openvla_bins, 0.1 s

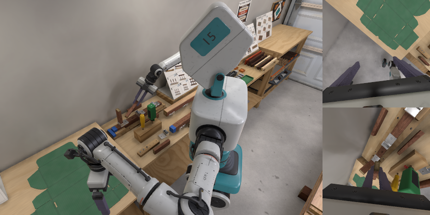R -165 -30 1307, -52 77 37, 83 56 0, 18. L -179 290 687, 0 77 64, -2 -64 77, 128. Base. Camera 1020, -1 -77 -64

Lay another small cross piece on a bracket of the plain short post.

128 121 128 157 115 121 0 128 128 128 128 128 128 255 128 128 128
